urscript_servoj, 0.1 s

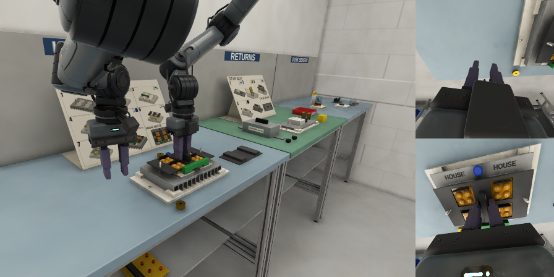R joints 49 8 -113 91 -60 -41 -10, 212 -3 80, 0 0 -100, 0 -100 0, 21. L joints -35 20 -5 117 -54 -73 53, 180 237 114, 0 0 -100, -26 -97 0, 28. Torso joints 743. Base. Camera -316 488 381, 62 -72 -32, -74 -67 5
servoj([0.8558, 0.1464, -1.9788, 1.5929, -1.0468, -0.7209, -0.1734]) # right
rq_move(199) # right
servoj([-0.6028, 0.3570, -0.0844, 2.0391, -0.9343, -1.2667, 0.9292]) # left
rq_move(179) # left
set_torso([0.743])
set_base([0.000, 0.000, 0.0000])

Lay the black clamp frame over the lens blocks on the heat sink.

servoj([0.8586, 0.1481, -1.9749, 1.6021, -1.0567, -0.7219, -0.1650]) # right
rq_move(183) # right
servoj([-0.6043, 0.3666, -0.0997, 2.0405, -0.9160, -1.2651, 0.9293]) # left
set_base([0.000, 0.000, 0.0004])
